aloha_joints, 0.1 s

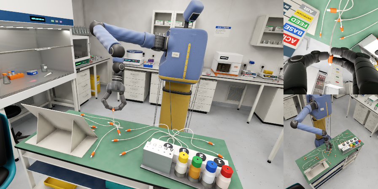R joints 108 53 -118 109 -56 -13 28, 836 -328 266, 41 6 -91, -41 91 -12, 5, tips 0 -16 158, 15 9 160, -15 15 160. Torso joints 920. Base. Camera 1572 49 718, -89 -25 -38, -29 95 6
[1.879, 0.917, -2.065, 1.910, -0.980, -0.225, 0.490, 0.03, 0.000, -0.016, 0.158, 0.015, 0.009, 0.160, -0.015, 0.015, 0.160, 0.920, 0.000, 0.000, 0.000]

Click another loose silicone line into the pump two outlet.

[1.968, 0.933, -2.049, 1.992, -1.088, -0.211, 0.641, 0.00, 0.000, -0.001, 0.149, 0.015, -0.005, 0.152, -0.015, 0.001, 0.153, 0.918, 0.000, 0.000, 0.000]
